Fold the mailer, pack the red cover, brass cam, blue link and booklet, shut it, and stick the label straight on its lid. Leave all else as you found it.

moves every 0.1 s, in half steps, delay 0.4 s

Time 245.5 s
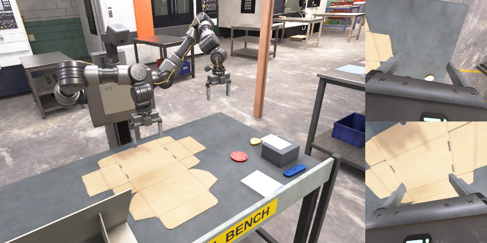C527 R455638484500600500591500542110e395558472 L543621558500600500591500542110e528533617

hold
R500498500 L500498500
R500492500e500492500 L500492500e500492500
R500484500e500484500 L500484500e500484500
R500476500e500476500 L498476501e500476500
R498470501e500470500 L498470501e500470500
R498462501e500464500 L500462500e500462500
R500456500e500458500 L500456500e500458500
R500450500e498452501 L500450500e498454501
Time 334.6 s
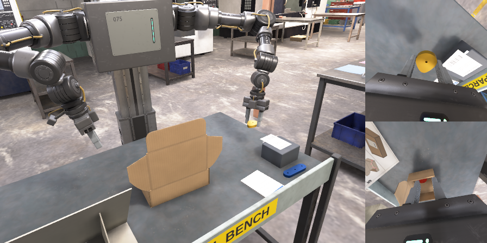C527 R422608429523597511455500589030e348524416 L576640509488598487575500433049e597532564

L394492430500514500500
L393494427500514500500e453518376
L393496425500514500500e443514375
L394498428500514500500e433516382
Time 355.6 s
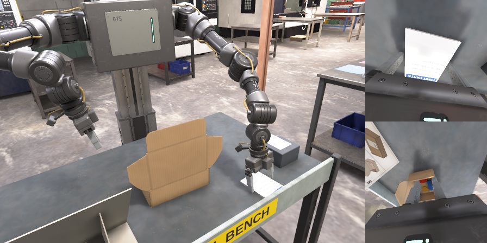C527 R422608428523597511455500589030e348523416 L570668436511598486580500560110e559565497

L501488503500500500490e513486501
L503466503
L505442502
L504420502
L501404503
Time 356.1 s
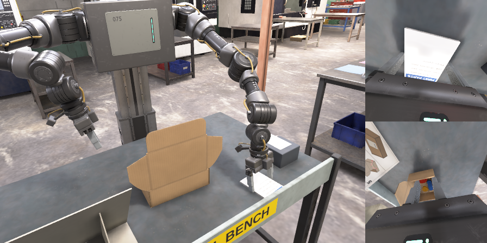C527 R422608428523597511455500589030e348523416 L570668436511598486580500560104e559565497

L499394502
L500418500
L501458498
L500490500
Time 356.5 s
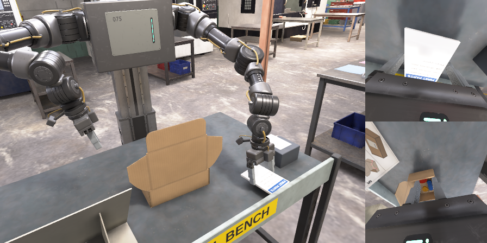C527 R422608428523597512455500589030e348523416 L571657437511598486580500560104e567558500

hold
hold
L468494541500520500500e527492532
L439488582500540500500e549488562
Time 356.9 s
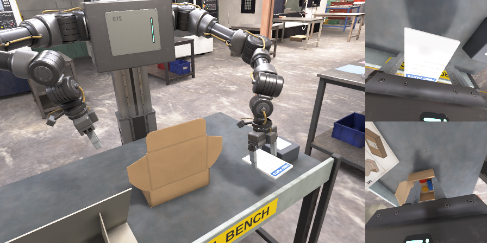C527 R422608428523597511455500589030e348523416 L571640437511598486580500560104e573549502

L429486604500548500500
L429486604501548503500
L428488601502548501500
L427488597502548501500
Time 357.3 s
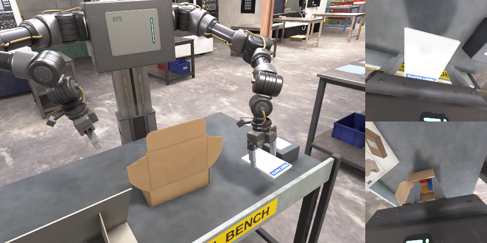C527 R422609428523597512455500589030e348523416 L568640439510598485583500555104e575549504

L423488588502548501500
L422488574500548500500e506500516
L418488550500550500500
L415490523502548501500
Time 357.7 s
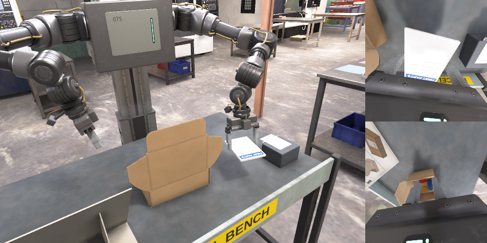C527 R422608429523597511455500589030e348523416 L555637459505598483596500527104e584548519

L407494491502548501500
L402496464502548501500e451508414
L402496445500548500500e440488396
L399496432500548500500e430484393
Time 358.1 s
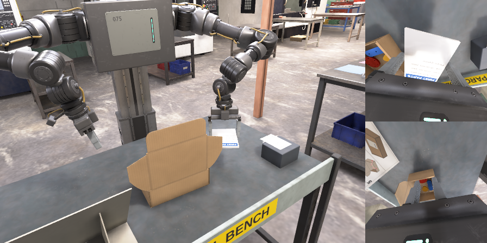C527 R422608428523597511455500589030e348523416 L537634477499598482599499487104e586548522

L401496428500548500500e422492405
L400496430500548500500e417498416
L404498432500546500500e414496424
L409502434500544500500
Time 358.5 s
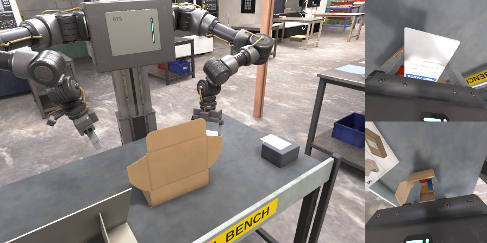C527 R422608428523597511455500589030e348523416 L519633473493599484590500457104e576549505

L420516444497538501500
L437534456497528501500
L460556471499518502500
L483572484500510500500
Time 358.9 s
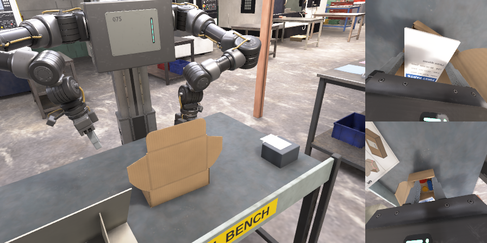C527 R422608428523597511455500589030e348523416 L498633458488599488569500428104e558548486

L496582494
L501582498
L502568501
L504554502
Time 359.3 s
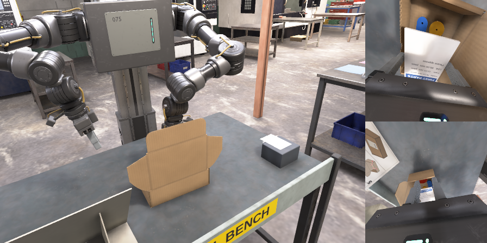C527 R422609428523597511455500589030e348523416 L481640446485599492547500412104e543552478

L504542502
L502534501
L502520501
L501508503498500499514
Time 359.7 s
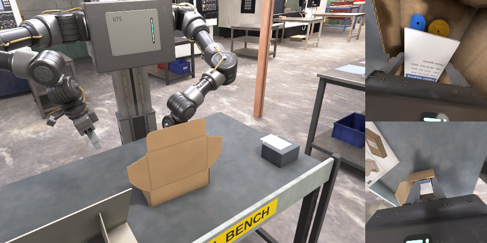C527 R422608428523597511455500589030e348523416 L480655444485599493546500411104e537562480

hold
L501502503500500500500
hold
hold
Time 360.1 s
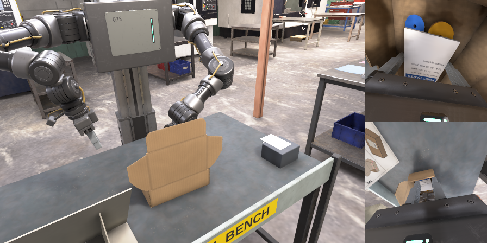C527 R422608428523597511455500589030e348523416 L481664444485599492546500411104e535566482

hold
L500494500
L500472500
R510500498502500496500 L500444500
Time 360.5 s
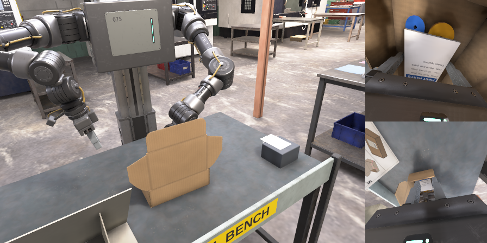C527 R422608428523597511455500589030e348523416 L481664445485598492546500411110e535566482

R549506489512500479500 L499414502
R588506476520500461500 L501398503500500500460
R596480469521500459500 L512398508499500502460
R586444471516500465500 L526410514500500504460
R579418477512500473500 L551430528498500510460e579458529
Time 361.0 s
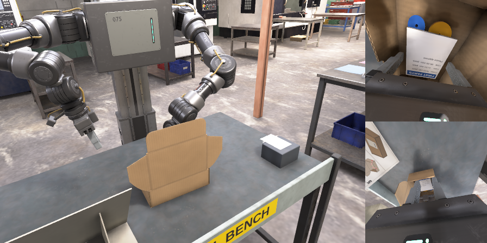C527 R422608428523597512455500589030e348523416 L481660445485598492546500411110e537563481

R580408479510500478500 L573448542494500513460e605470559
R583418483508500482500 L592468553493500516460e621486590
R586438484507500484500 L601478557491502520460e623494615
R597468485508500486500 L607482560490502522460e620494638
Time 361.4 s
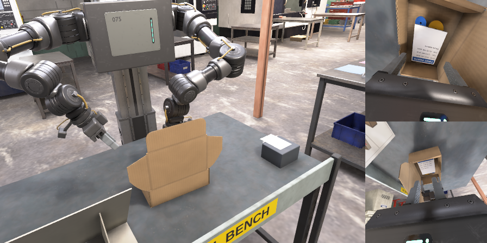C527 R441604422548584525455500589030e349528416 L483637446483598491546499411089e546552480

R600496488506500487500 L606482557490500522469e603490646
R566506495503500493500 L603482549490502522500e583482641
R522504499 L598480536492506523500
L589476507490516526500
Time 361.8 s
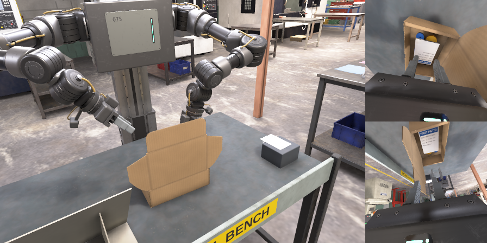C527 R458587418559575530454500589030e357525413 L501629456473595485546499411031e570548498

L575472475490526533500
L564470441488530536500
L549472421486526535500
L528478418486506531500
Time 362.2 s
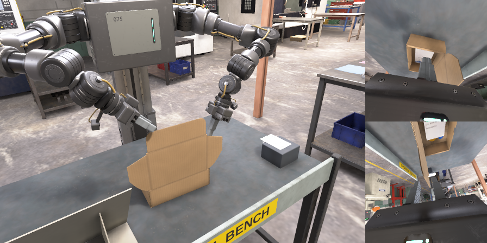C527 R473587417563571533454500589030e368527411 L524625467457588479544500410000e589544527

L509486427487480525500
L488496440487456518500
L478500446489440515500
L476500447490434513500e498556563
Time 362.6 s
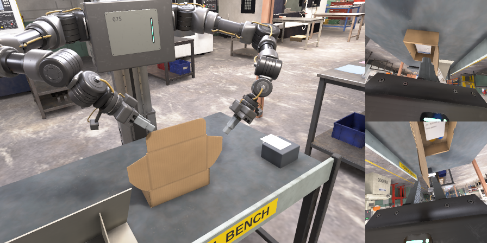C527 R472587417563571532454500589030e368527411 L537619459436575482528501404000e589542526

L479500444489432515500e491556553
L480500443489430515500
L482502448491434516500
L487498470493458510500
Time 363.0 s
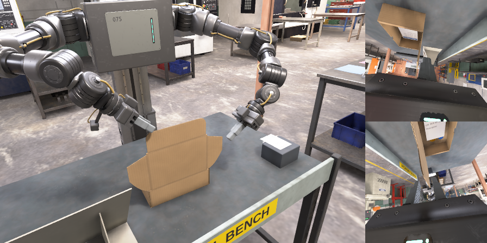C527 R472587416563571532454500589030e368527411 L537617443430561463545497411000e588551530

hold
hold
hold
R517518506
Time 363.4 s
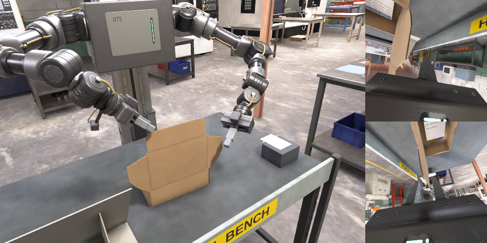C527 R472587416563571532454500589030e368527411 L533618430454550426585499447000e584563538

R533534510502500501500
R537542515
R538542517
R537540521 L500500500
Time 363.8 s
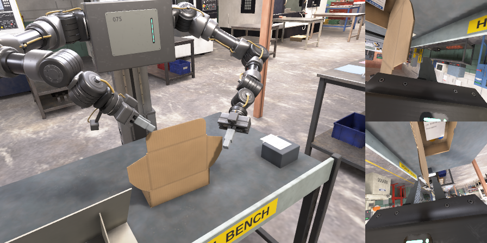C527 R472587417563571532454500589030e368527411 L532618429458548423588499452000e583565539

R534536518500502500500e532520501
R519522511
R507508503
hold
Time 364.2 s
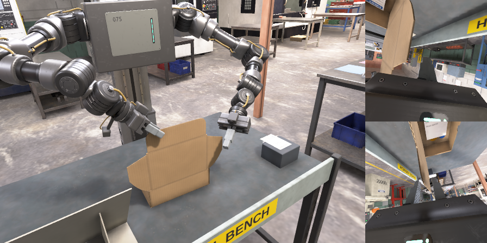C527 R479595420562571533454499589030e376533410 L532618429459548423588499453000e583565539

hold
R500498500500500500470
hold
hold
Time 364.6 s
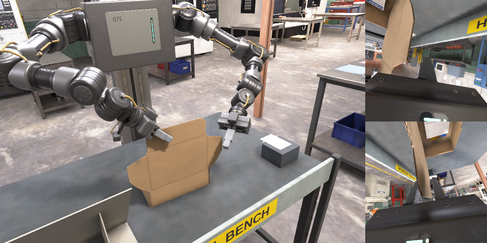C527 R484600422563571533455499589030e380536410 L532618429459548423588499453000e583565539

hold
hold
hold
hold
hold
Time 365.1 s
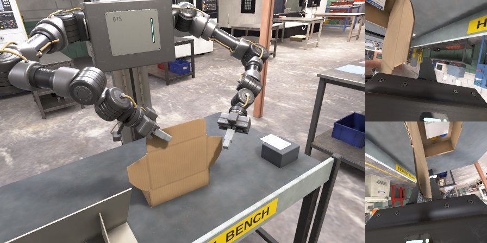C527 R484600422563571533455499589013e380536410 L532618429459548423588499453000e583565539

R497500503498500499500 L491518491
R496500505 L483532488
L489526515
L500510548
L500502568
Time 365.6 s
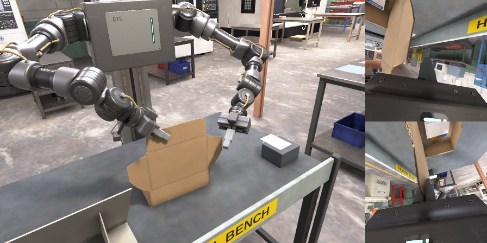C527 R484600422563571533455499589002e380536410 L532618429459548423588499453000e583565539

L493498569
R499500502 L479500565
L465500559e507496538
L451502550
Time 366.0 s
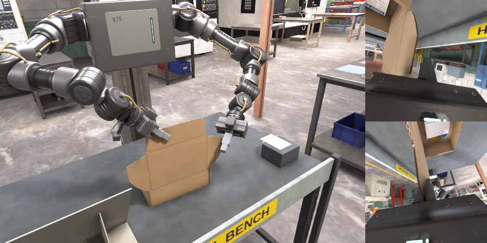C527 R484600422563571532455500589002e380536410 L531623432459548423588499453000e582568541

L442500540
R499500497498502499500 L433500522
L430500503
L430500484
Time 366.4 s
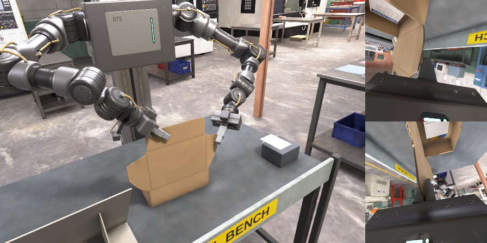C527 R483600423563571533454499589002e380536410 L527622446459548423588499453000e584567552

L436500467
R502500496 L448500450
L462498439
L480498438
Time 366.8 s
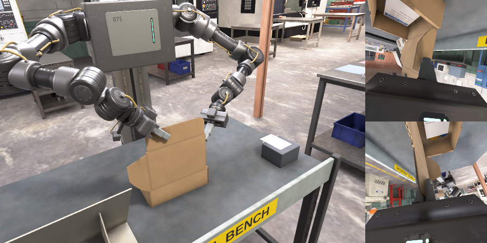C527 R483600423562571534453500588002e380536410 L514622451459548422588499453000e581572553

L494498447e487500452
L501498470e495494472
hold
L499498493
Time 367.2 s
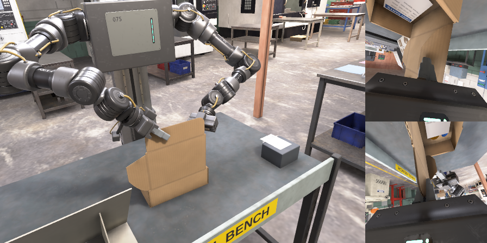C527 R483600422563571533454500589002e379536410 L504623444459548422588499453000e575578543

hold
L500498500
L506498531
L518498567
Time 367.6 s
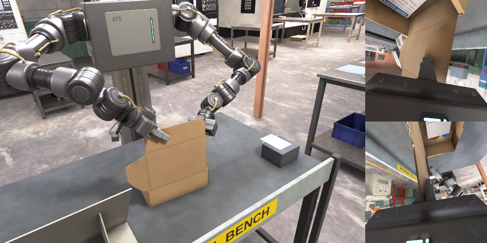C527 R483600421564571531456501590002e379536411 L503623436459548423588499452000e574578537

L543498579
L565496569500500500530
L576484550500504500500
L571468532503512497500
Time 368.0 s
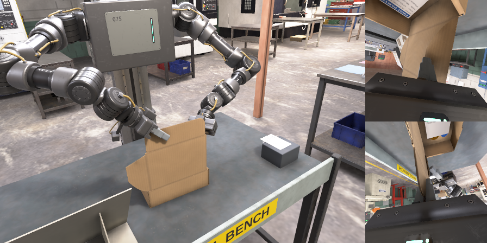C527 R483600422563571532455500589002e379536411 L503623438459548423588500452000e574578539

L549440513509530491500
L520416500515550487500e546404453
L504408491517558486500e535406424
L498406486518558484500
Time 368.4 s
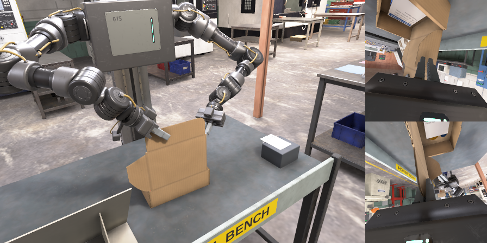C527 R483600423563571532455500589002e379536411 L515621453458548423588499452014e582570554

L483420475516548483500
L467432456513536486500
L446452436509522489500
L430468422506510492500
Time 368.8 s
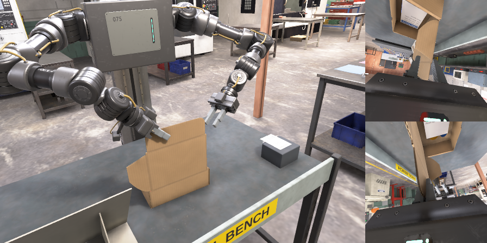C527 R483600423563571532454500589002e379536411 L521605454442558443569498427030e591551548

L424486421504504495500
L428504432502502496500
L438522448e455508431
L448540465
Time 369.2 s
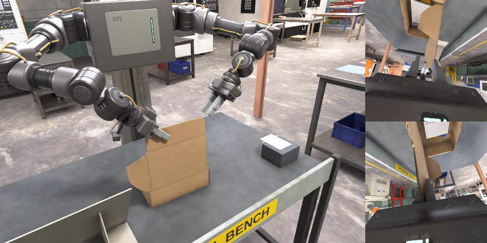C527 R484600422563571532454500589002e379536411 L517592448435567464548499412030e589541525

L453550474501498498500
L455550477
L472530485
L491510496498500499470
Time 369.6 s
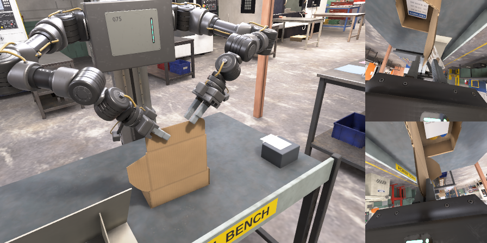C527 R484600422563571532454500589002e380536410 L500591431437570468545500411030e578541505

hold
hold
hold
hold
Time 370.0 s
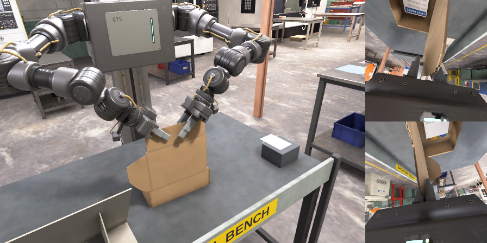C527 R484600422563570532454500589002e379536410 L491601426437571468546500411030e571547498

hold
hold
hold
R499500502500500500518
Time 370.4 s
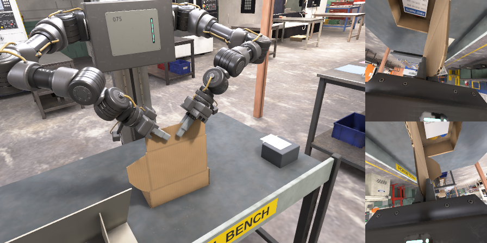C527 R484600422563570532455500589002e379536411 L491601426437571468545499411002e571547498

hold
hold
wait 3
R486484492
R459454479
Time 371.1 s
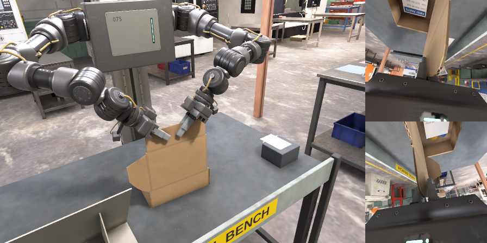C527 R484600423563570532455500589009e379536411 L491601426438571468545499411002e571547498

R438436467500500500480
R429438463
R426462455501500498500
R423496443502500495500e438484511
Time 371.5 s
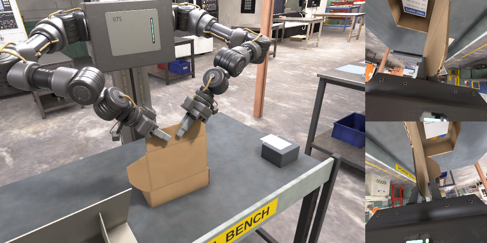C527 R483600423563570532455500589020e378535410 L491601426438571468546499411002e571547498

R429528435503506493500e446506513
R447546438505514489500
R472564450505528485500
R502578461504544482500
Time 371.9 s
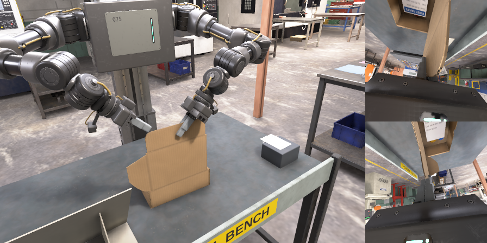C527 R468587414564570532455501589000e365528411 L491601426438571467546499411002e571547498

R525588470503556479500
R535592472503562475500
R524584482503554479500
R504574502502538486500
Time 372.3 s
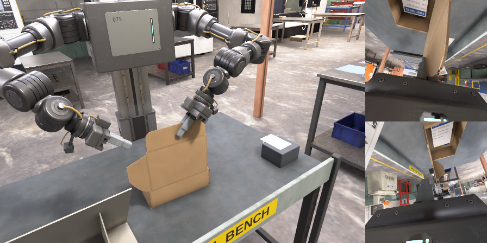C527 R457594402570565529462501592000e354533415 L491601426437571468545499411002e571547498

R484550521500522491500
R463524538500510496500e459512527
R457502551
R459500561
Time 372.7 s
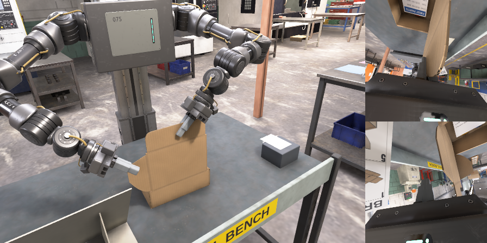C527 R462613396585552500500501600000e349554423 L491601426437571467546499411002e571547498

R474500567
R490500570
R509500572 L503500499500498500500
R525500566
